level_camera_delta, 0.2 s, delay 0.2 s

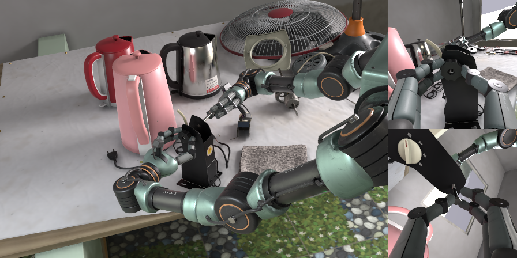R -22 826 1208, -55 -10 -83, 68 -64 -37, 6, tips 0 -4 143, 12 22 147, -12 17 146. L -99 821 1100, 54 -3 84, 83 18 -52, 24, tips 0 21 145, 12 -21 146, -12 -20 146. Camera 1004, -5 58 81, 100 9 0

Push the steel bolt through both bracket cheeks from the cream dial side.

R496499498519499530494t500516492i500500500m500475489 L502500502500500500485t500471487i500525490m500523491
